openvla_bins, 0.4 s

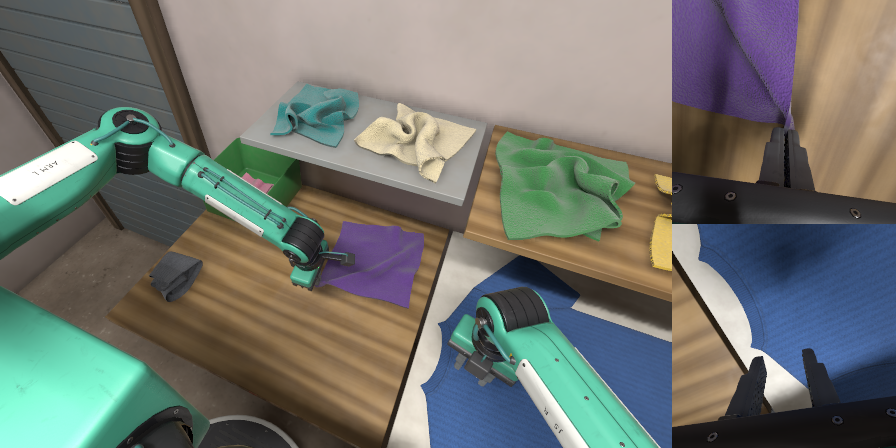R 247 266 652, 2 67 75, 78 46 -43, 36. L -50 137 897, 8 51 86, -35 82 -45, 2. Base. Camera 808, -1 -66 -75

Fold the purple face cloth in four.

128 128 128 128 128 128 84 90 138 119 125 127 129 0 128 128 128
